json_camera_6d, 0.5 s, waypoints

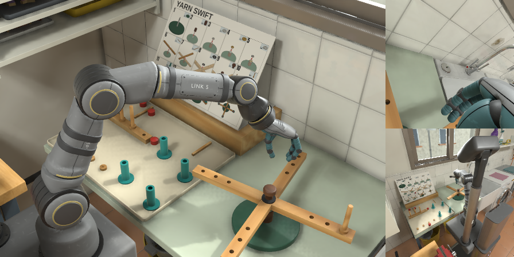R 215 63 1180, 2 80 60, 99 4 -9, 26, tips 13 20 104, 18 58 106, 4 58 106. Base. Camera 991, 0 -79 -61
{"arm": {"position": [0.215, 0.063, 1.180], "rotation": [0.099, -0.596, 0.797, 0.995, 0.040, -0.093], "gripper": 0.026, "thumb": [0.013, 0.020, 0.104], "index": [0.018, 0.058, 0.106], "middle": [0.004, 0.058, 0.106]}, "base": [0.000, 0.000, 0.000]}

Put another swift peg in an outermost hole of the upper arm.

{"arm": {"position": [0.054, -0.007, 1.308], "rotation": [0.053, -0.602, 0.797, 0.999, 0.025, -0.047], "gripper": 0.027, "thumb": [0.013, 0.020, 0.104], "index": [0.018, 0.059, 0.106], "middle": [0.004, 0.059, 0.106]}, "base": [0.000, 0.000, 0.000]}
